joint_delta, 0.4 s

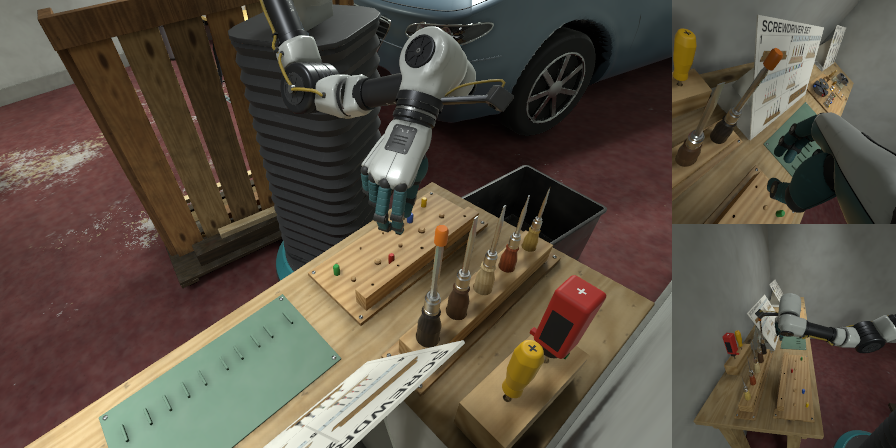R joints 32 23 77 -22 -103 75, 484 -518 198, 0 -7 -100, -4 -100 7, 26, tips 15 26 124, 24 67 125, 7 67 125, -10 40 64, -21 39 59. Torso joints 432. Base. Camera 654 -923 598, -43 60 -68, 85 51 -9

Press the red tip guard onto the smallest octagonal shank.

R408434511456507621499t500500500i500500500m500501500r500500502l500500500 B500500500
